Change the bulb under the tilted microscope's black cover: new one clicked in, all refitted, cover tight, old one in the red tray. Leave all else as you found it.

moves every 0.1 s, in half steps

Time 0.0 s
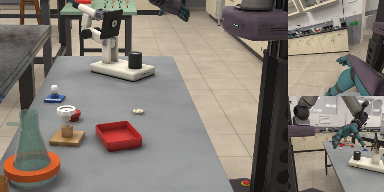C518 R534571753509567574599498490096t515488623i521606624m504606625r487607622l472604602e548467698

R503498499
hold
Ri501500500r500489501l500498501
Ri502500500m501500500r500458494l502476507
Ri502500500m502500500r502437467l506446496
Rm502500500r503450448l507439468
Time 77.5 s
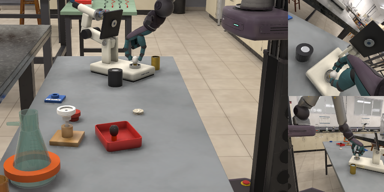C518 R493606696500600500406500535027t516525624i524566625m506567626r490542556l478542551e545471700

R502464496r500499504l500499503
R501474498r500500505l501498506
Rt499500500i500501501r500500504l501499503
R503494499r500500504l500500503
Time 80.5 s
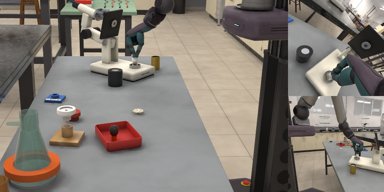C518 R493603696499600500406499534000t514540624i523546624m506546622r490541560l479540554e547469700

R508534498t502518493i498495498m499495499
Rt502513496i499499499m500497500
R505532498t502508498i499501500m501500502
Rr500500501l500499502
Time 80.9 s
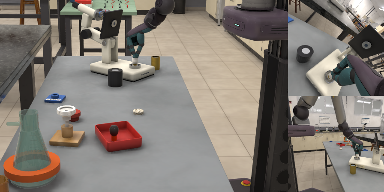C518 R493604696499600501406499534000t514540624i523546624m505544622r490541558l479541553e547470700

hold
Rt501508498i500501500m500504502r500500502
R506530501i500503501l501500501
R504518502t501503499i501506501m501509503r500500502l501500502
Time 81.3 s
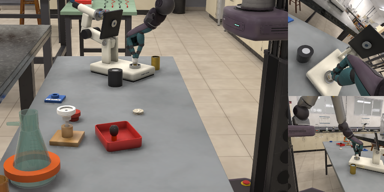C518 R493604695499600501406499534000t514540624i523547625m505544621r490541560l478540555e546470700

R503504504t501492500i502514502m501518504r500499504l500500502
R500494504t501485501i502519501m501520504r500499505
R500488504t500483500i501519500m501523504r500499503l500500502
Ri499515498m500524505r500500502
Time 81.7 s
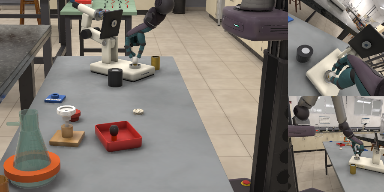C518 R493603696500600500406500534021t515528625i525565626m506562624r491540565l478540557e547469700

Rt500496500i499505499m500511502
R503500499m500501500l500500501
R503510499m500497500l500499501
R501518498m500497500
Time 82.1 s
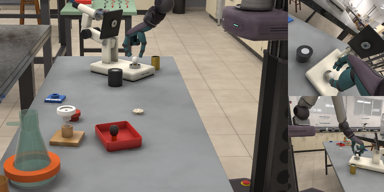C518 R493603696500600500406500534032t515524625i524570625m506571625r491540566l479540559e547468699

R501524498
R502524501l500500501
R502524501
R502518501
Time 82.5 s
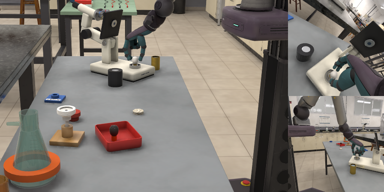C518 R493607696500600500406500534031t515524625i524570625m506570626r491540566l478539560e545472701

hold
hold
hold
hold
Rt500506500i500496501m500494500
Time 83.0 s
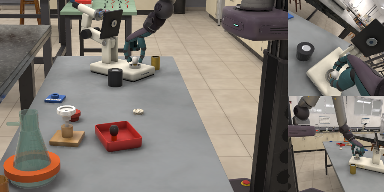C518 R493608696500600500406500534031t515524625i524570625m506569626r491540566l478539560e544473702

hold
Rt500506500i500495500m500494500
Rt500501500i500493500m500494500
Ri500493499m500499499
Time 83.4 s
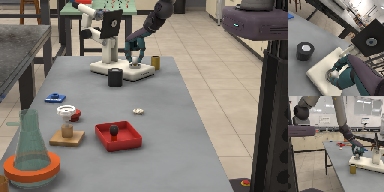C518 R493608696500600500406500534020t515528625i524563626m506564626r491540566l478539560e545473702

Ri500494499
Rt500506498i499497499m500496498
Rt501513497i499495499m500492498r500500498l501500498
Rt501517495i498493498m499490497r500500497
Rl501500497
R503496499r499500497
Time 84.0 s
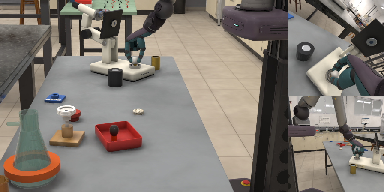C518 R493608696500600500406500534017t515530624i524561626m506563626r491540563l479539558e544473702

R503494499t501515496m500491497r499500497l500500497
R503492499i499492497r500500497
Rt501517495i499491497m500490496r500500497l500500498
Rt501519494m500489495r500501497l500501498
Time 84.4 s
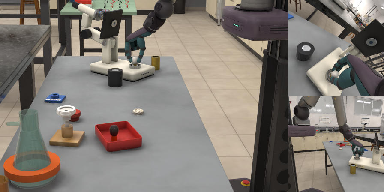C518 R493608696500600500406500534017t515530625i524561626m506563626r490540560l479539555e545473702

Rt501520493i498490496m500488495l501501498
Rr500501498l500501498
Rr500501498l500501498
hold
R503498499
Rr499501499l500501499
hold
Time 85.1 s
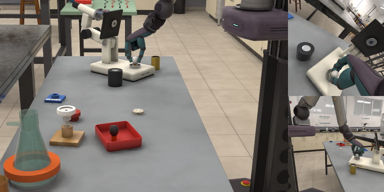C518 R493608696500600500406500534017t515530624i524561625m507563626r490542556l478542551e545473702

hold
R503496499t501512496i499494498m499492497
R503494499t500502500i500499500m500499500
Rt500498500i500502500m500502500
R503490499t500497500i500504500m500504500
R503472499t500493499i500508499m500508499r500499502l500499501
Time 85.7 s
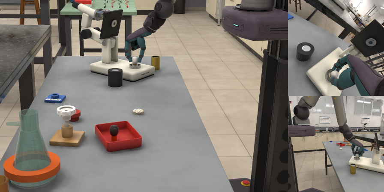C518 R493608696500600500406500534022t515528625i524563625m506566626r489542556l478542551e545472702

R504450502500502500500t500482500i500521500m500519499r500499504l501497503
R514434517500508500500t500483500m500518499l500499503
R530432537500516500500m500511499r500499506l501499505
R551454566500524500500m500503500l501499504
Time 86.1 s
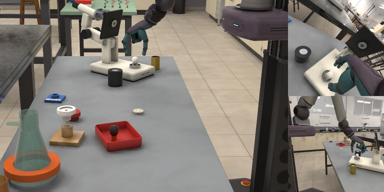C518 R495599698500600500407500537058t515510624i524583626m506584625r490541560l478540554e550465698

R569478592500528500500r500500504l500500503
R581500607500528500500r500500502l500500502
R585512612500528500500r500500502
R581528603500528500500l501500501
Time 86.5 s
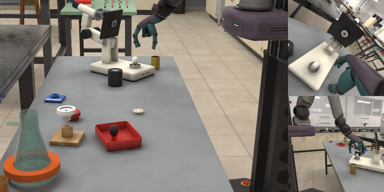C518 R505597713500600500414500551061t515509624i524584625m506585626r490540565l478540558e559462703

R569542587500528500500r500500501l501500501e531536565
R545550559500522500500e510544558
R526552532500516500500
R511536513
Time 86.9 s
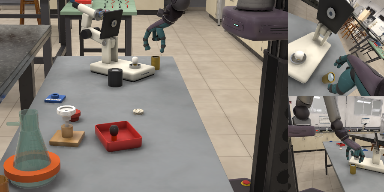C518 R514604725500600500421500561061t515509624i524584625m506585626r490541566l479540559e562468713

hold
hold
R503502499
hold
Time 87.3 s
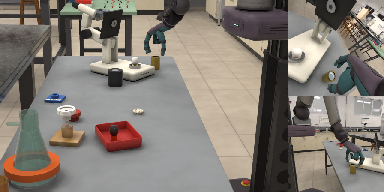C518 R514607725500600500422500563061t515509624i524584625m506585626r490541566l479540559e561471714

hold
hold
R501510498t500505500i500495500m500495500
R504522497
R504534497t500505500i500495500m500495500
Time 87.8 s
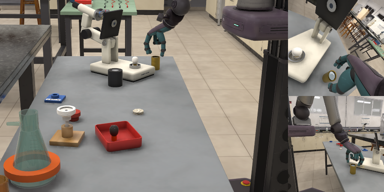C518 R514608725500600500422500563054t515512624i524580625m506581626r490541566l479540559e560472715

R504538497t500504500i500495500m500495500
R503538499t500504500i500495500m500495500
R501534498t500504500i500495500m500494500
R501524498t500504500i500494500m500494500
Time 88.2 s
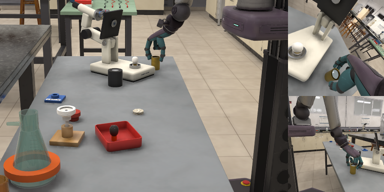C518 R515614725500600500422500563043t515517624i524575626m506575626r490541566l479540559e558477718

Rt500504500i500494500m500494500
R501504498t500504500i500494500m500494500
Rt500504500i500494500m500499500
Rt499501500i500494500
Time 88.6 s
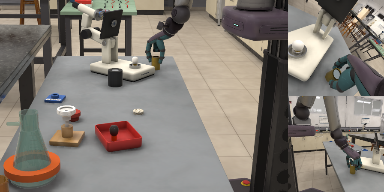C518 R515616725500600500422500563033t516520625i524567626m506569626r490541566l479540559e557479719

Ri499499500m500498500
Rt501509498i499496498m500494498r500500499
Rt502518496i499493497m500491497r500500497l500500497
Rt502520495i499491497m500491496
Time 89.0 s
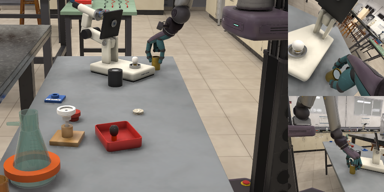C518 R515616725500600500422500563031t515521624i524566625m506568625r490541565l479540558e557479719

Rt502520496i499491498m499490497r500500497l501500497
Rr500500497l501501498
Rt502520495i498490497l501501498
R503494499m500489496r500500497l500500498
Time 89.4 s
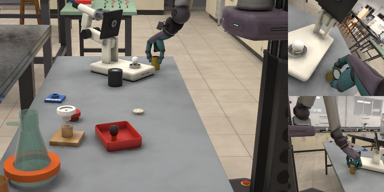C518 R515616725500600500422500563030t516522624i524566625m506568626r490540561l479540555e557479719

R503474499l500500498
R503448499t501521494r500501497l500500498
R501418498500494500500l500501498
R499394497500490500500
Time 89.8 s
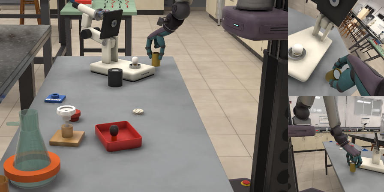C518 R515610725500600500422500562030t516522624i524566625m506568625r490541558l478541552e559473716

R494378490500482500500r500501498l500501499
R484376475500478500500
R463400446500476500500
R441432416500476500500
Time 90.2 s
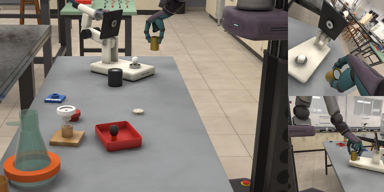C518 R512592722500600500416500554030t516522624i524566625m506568625r490542556l478542551e568458705

R424460393500476500500e461474424
R416478386500478500500e448486428
R420494388500476500500
R427508399500478500500
